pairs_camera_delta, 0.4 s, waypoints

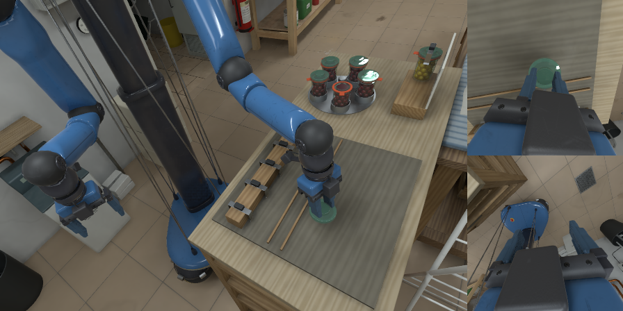R -354 174 735, 19 66 73, -84 49 -23, 94. L 227 130 698, 28 75 60, -81 52 -27, 34. Base. Camera 719, -19 -66 -73

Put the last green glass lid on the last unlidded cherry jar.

R: position x=+0 y=+0 z=+0 | L: position x=+47 y=-129 z=+74 rotation rx=-2.9 ry=-11.5 rz=-13.0 grip=-34 | base forward=+0 left=+0 turn_left=+0.0
